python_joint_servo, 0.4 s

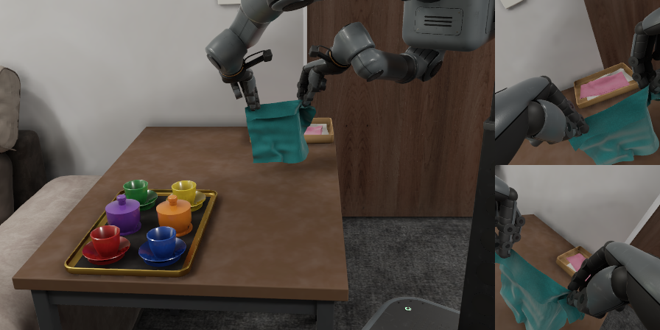R joints 24 2 -79 104 -26 -115 116, 382 108 190, 27 14 -95, 79 -60 13, 0, tips 18 41 123, 24 55 123, 6 48 125, -14 43 56. L joints 41 88 -63 120 118 -28 -30, 474 206 189, -12 -28 -95, -64 76 -14, 0, tips 12 -50 122, 23 -46 123, 6 -64 122, -14 -43 56. Torso joints 735. Base. Camera -338 1290 584, 57 -73 -38, -80 -60 -4
right.servo_j([0.412, 0.035, -1.370, 1.819, -0.446, -2.007, 2.017])
right.gripper.move(0.000)
right.move_thumb(0.018, 0.041, 0.123)
right.move_index(0.024, 0.055, 0.123)
right.move_middle(0.006, 0.048, 0.125)
right.move_ring(-0.014, 0.043, 0.056)
left.servo_j([0.720, 1.537, -1.101, 2.087, 2.062, -0.496, -0.519])
left.gripper.move(0.000)
left.move_thumb(0.012, -0.050, 0.122)
left.move_index(0.023, -0.046, 0.123)
left.move_middle(0.006, -0.064, 0.122)
left.move_ring(-0.014, -0.043, 0.056)
torso.move(0.735)
base.move(0.000, 0.000, 0.000)

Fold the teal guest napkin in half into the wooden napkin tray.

right.servo_j([0.303, 0.055, -1.363, 1.827, -0.554, -2.006, 2.043])
right.move_thumb(0.020, 0.064, 0.113)
right.move_index(0.024, 0.048, 0.120)
right.move_middle(0.006, 0.036, 0.118)
right.move_ring(-0.013, 0.042, 0.056)
left.servo_j([0.743, 1.406, -1.103, 2.016, 2.055, -0.592, -0.600])
left.move_thumb(0.020, -0.070, 0.113)
left.move_index(0.023, -0.036, 0.119)
left.move_middle(0.006, -0.063, 0.121)
left.move_ring(-0.013, -0.042, 0.057)
